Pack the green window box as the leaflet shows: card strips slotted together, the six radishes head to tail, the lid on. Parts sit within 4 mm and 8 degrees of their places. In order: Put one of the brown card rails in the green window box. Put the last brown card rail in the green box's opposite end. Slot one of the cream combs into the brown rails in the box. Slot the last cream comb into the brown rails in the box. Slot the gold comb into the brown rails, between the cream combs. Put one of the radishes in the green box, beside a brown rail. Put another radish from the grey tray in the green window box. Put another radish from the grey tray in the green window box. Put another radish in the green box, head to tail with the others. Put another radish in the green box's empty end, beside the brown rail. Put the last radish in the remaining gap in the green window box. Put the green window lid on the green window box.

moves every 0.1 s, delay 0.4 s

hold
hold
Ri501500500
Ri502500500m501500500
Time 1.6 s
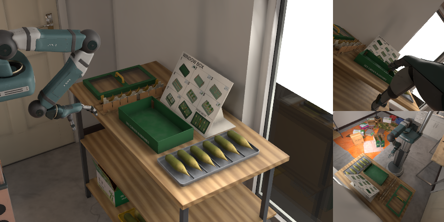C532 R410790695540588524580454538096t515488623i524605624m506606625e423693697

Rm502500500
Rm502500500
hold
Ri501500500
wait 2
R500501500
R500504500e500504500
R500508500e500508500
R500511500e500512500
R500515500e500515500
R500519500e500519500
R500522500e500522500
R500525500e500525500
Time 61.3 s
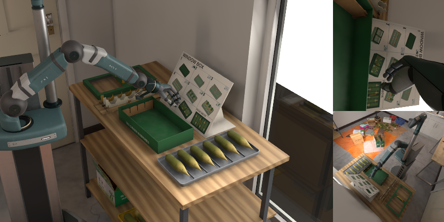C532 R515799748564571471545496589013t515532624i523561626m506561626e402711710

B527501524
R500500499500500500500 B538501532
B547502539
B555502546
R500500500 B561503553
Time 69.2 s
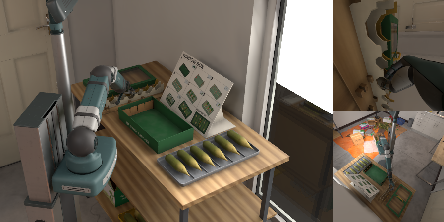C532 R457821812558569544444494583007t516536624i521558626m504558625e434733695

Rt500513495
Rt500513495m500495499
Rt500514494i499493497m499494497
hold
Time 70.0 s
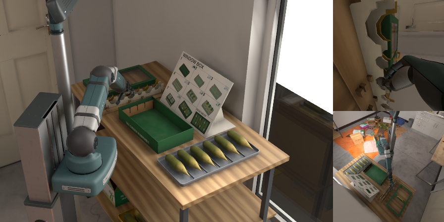C532 R457821812558569544444494583000t516541624i521554624m504554625e434733695

R500489500493497496500
R500482500
R500479500
R500481500499500500500
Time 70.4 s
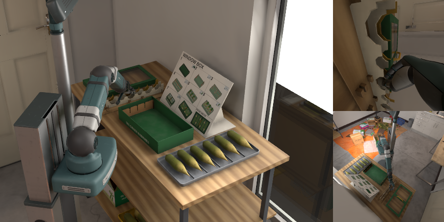C532 R457821812558569544444495583000t515540624i520553624m503553625e434733695

R500486500
R500493499
hold
hold
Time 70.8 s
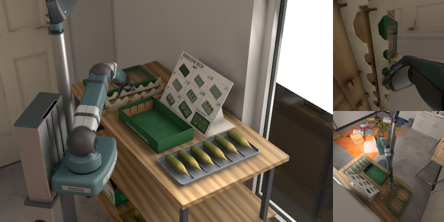C532 R457814812559569542442501581000t515541624i520554624m503553625e434730694

hold
R501487497
R503471492500501500500
R508459482501502500500
R512456472501503500500
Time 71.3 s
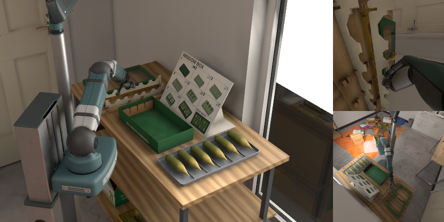C532 R457811812559569541441502581000t515541624i520554624m503553625e434728693

R516459464500504500500
R519465458500504500500
R522473453500505500500
R523478451500506500500
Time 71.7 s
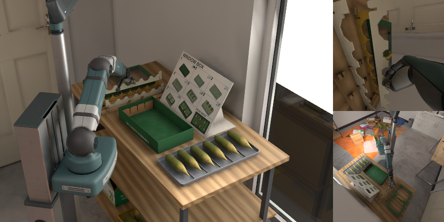C532 R458803810559569541442502581000t515541624i520554624m503553625e434719689

R524480450500506501500
R524482449501507500500
R525492448501507500500
R524503450500507500500
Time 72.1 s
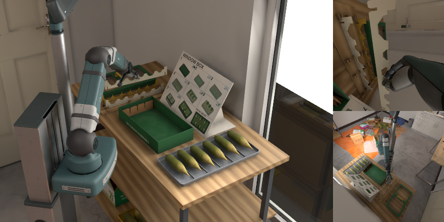C532 R465786792562569538447500585000t515541624i520554624m503553625e435701675

R521513459500506500500
R516517469500505500500
R510512482
hold
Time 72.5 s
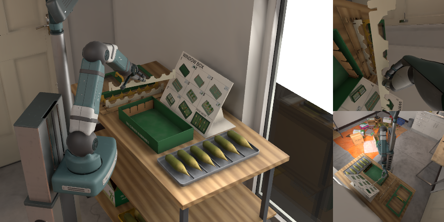C532 R473779773564568535453499589000t515541624i520554624m503553625e436689660

R502501499
hold
B499500499
B495500492
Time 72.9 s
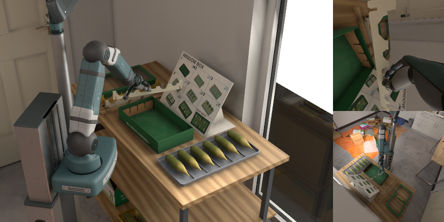C532 R481785757567568530460498592000t515541624i520554624m503553625e437687655

B487500480
R500499499 B477501468
B468501460
B461501453
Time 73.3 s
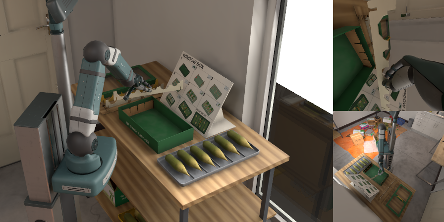C532 R481785757567568530461498592000t515541624i520554624m503553625e437687655

R500500500 B457501444
B454501437
R501500499 B452502433
B453502431
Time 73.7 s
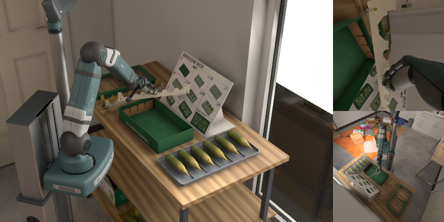C532 R488785749570568522471498596000t515541624i520554624m503553625e433687653

B456501435
B461501443
B468500451
B476500462
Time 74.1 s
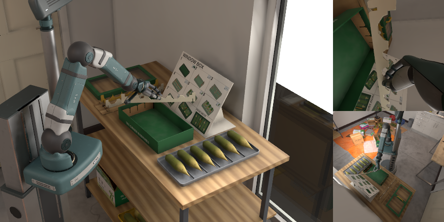C532 R494785737573568508491498600000t515541624i520554624m503553625e421687653

R501500500 B485499476
B493499488
R500500500 B496499493
R500500500 B491499491
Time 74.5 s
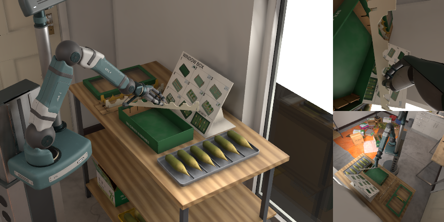C532 R497785724573568495509498600000t515541624i520554624m503553625e410687655

B483499486
B474500482
B467500477
R500500499 B461500474
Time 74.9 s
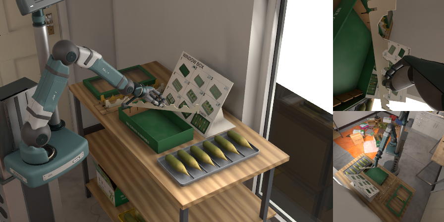C532 R497785722573568492513498599000t515541624i520554624m503553625e408687656

B455500470
B449501465
B443501461
R500499499 B439502459
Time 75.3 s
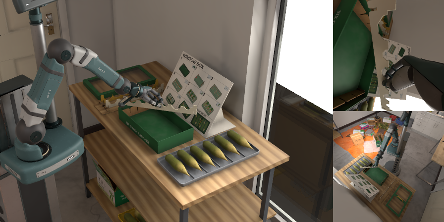C532 R495785722572568489517498599000t515541624i520554624m503553625e401687661

B435502456
B431503454
B429503453
B428503452
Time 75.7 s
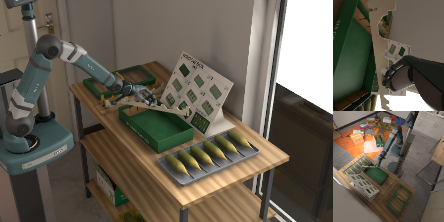C532 R486785723571568481527498596000t515541624i520554624m503553625e388687672

B426503452
B426503452
B427503452
B428503452
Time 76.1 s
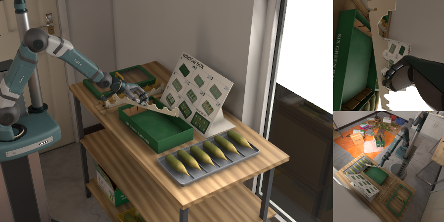C532 R477785726568568473538498592000t515541624i520554624m503553625e371687688

B430503454
B433503456
B437503459
B442502462
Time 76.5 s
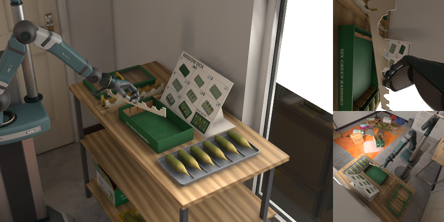C532 R466785731564568464551498586000t515541624i520554624m503553625e356687708

B446502466
R500500500 B451502469
B458502473
B465501478
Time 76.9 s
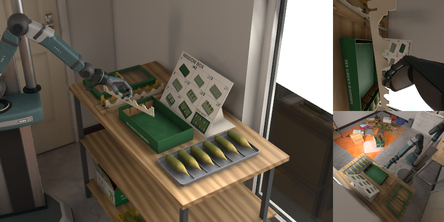C532 R455785737557568455563498577000t515541624i520554624m503553625e345687729

B471501483
R500500500 B478501487
R500500501 B486501491
hold
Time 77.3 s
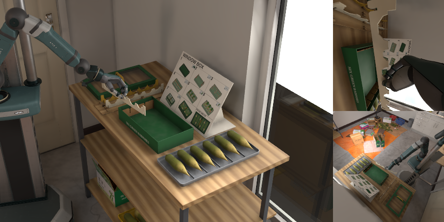C532 R450785742553568450570498572000t515541624i520554624m503553625e338687745

hold
hold
hold
hold
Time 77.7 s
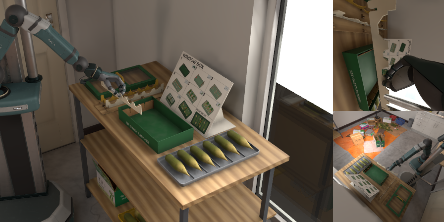C532 R446785746551568447573498568000t515541624i520554624m503553625e336687753

R512506494500501500500 B500500500
R526512488499502500500
R539519483499502500500
R545522481499502499500
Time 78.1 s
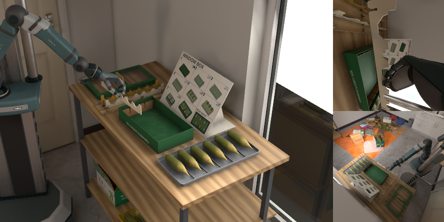C532 R447785746551568447573498568000t515541624i520554624m503553625e336687753

R548523479499502499500
R547523478499502499500
R541520482499502499500
R532515486499501499500
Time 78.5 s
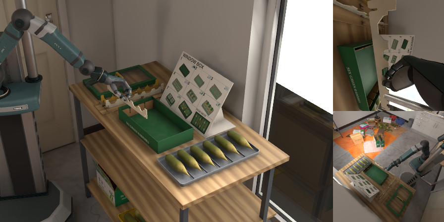C532 R456789742549568446575499567000t515541624i520554624m503553625e344693751

R518508493
R506502498
hold
hold
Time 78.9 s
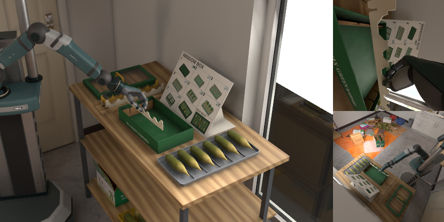C532 R475799733548567443577499564000t515541624i520554624m503553625e360707748

hold
hold
hold
hold
